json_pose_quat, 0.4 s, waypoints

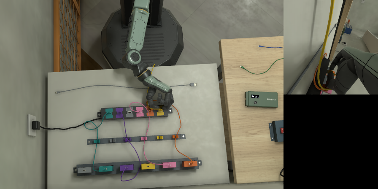R 617 47 892, 93 -2 -37, 5 100 7, 1, tips 21 40 130, 24 68 132, 8 54 76, -14 52 67. Base. Camera 818 -55 2269, -20 1 -98, 5 100 0
{"arm": {"position": [0.617, 0.047, 0.892], "rotation": [0.560, 0.042, 0.828, 0.014], "gripper": 0.001, "thumb": [0.021, 0.040, 0.130], "index": [0.024, 0.068, 0.132], "middle": [0.008, 0.054, 0.076], "ring": [-0.014, 0.052, 0.067]}, "base": [0.000, 0.000, 0.000]}

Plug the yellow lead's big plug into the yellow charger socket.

{"arm": {"position": [0.617, 0.046, 0.891], "rotation": [0.556, 0.049, 0.829, 0.025], "gripper": 0.000, "thumb": [0.023, 0.048, 0.126], "index": [0.026, 0.061, 0.129], "ring": [-0.014, 0.052, 0.068]}}
